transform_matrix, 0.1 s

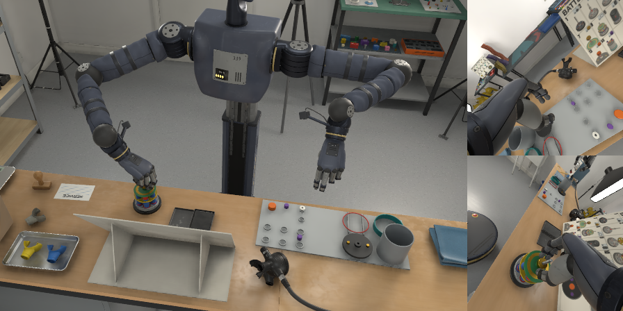R 491 -188 104, 0 -1 -100, 0 100 -1, 21, tips 15 25 124, 24 62 126, 7 61 126, -10 40 66, -21 39 59. L 440 380 234, 0 0 -100, -100 0 0, 31, tips 15 -24 125, 24 -70 126, 6 -70 125, -10 -40 66, -21 -39 59. Base. Camera 1375 335 1112, -73 -18 -66, -26 96 3
right matrix: -1.000 -0.002 0.001 0.491 -0.002 1.000 -0.009 -0.188 -0.001 -0.009 -1.000 0.104; gripper: 0.021; thumb: 0.015 0.025 0.124; index: 0.024 0.062 0.126; middle: 0.007 0.061 0.126; ring: -0.010 0.040 0.066; little: -0.021 0.039 0.059
left matrix: -0.004 -1.000 0.001 0.440 -1.000 0.004 0.001 0.380 -0.001 -0.001 -1.000 0.234; gripper: 0.031; thumb: 0.015 -0.024 0.125; index: 0.024 -0.070 0.126; middle: 0.006 -0.070 0.125; ring: -0.010 -0.040 0.066; little: -0.021 -0.039 0.059
base: 0.000 0.000 0.000

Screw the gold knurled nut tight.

right matrix: -0.927 0.374 0.002 0.491 0.374 0.927 -0.001 -0.189 -0.002 0.000 -1.000 0.103; gripper: 0.004; thumb: 0.016 0.036 0.122; index: 0.023 0.057 0.124; middle: 0.006 0.057 0.124; ring: -0.010 0.040 0.064; little: -0.021 0.039 0.058
left matrix: -0.004 -1.000 0.001 0.440 -1.000 0.004 0.001 0.379 -0.001 -0.001 -1.000 0.234; gripper: 0.030; ring: -0.010 -0.041 0.067
